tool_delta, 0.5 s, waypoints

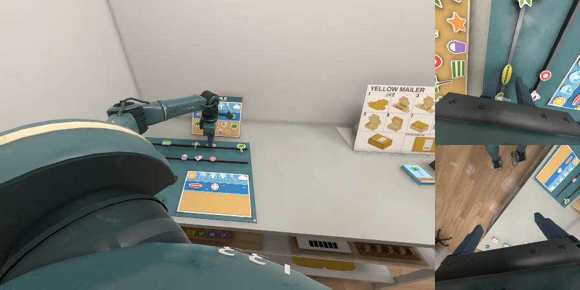R 328 44 124, 0 100 0, -71 0 71, 110. L -31 503 584, 0 100 -1, -8 -1 -100, 34. Base. Head 45 42. Camera 548, 0 67 74, 100 0 0

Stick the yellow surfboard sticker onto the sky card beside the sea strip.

R500500500 L499496518501500498500
